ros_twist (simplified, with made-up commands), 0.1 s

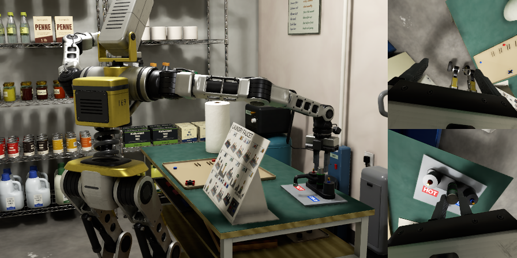R 325 -689 103, 0 0 -100, -25 -97 0, 27. L 511 264 409, 0 0 -100, 2 -100 0, 110. Base. Camera -1357 -988 581, 88 43 -19, 44 -90 -2

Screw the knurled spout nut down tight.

right_twist: {linear: {x: 0.004, y: 0.008, z: -0.002}, angular: {x: 0.03, y: 0.06, z: -2.10}}
right_gripper: {position: 0.000}
left_twist: {linear: {x: 0.000, y: 0.000, z: 0.000}, angular: {x: 0.00, y: 0.00, z: 0.00}}
left_gripper: {position: 0.110}
cmd_vel: {linear: {x: 0.000, y: 0.000}, angular: {z: 0.00}}
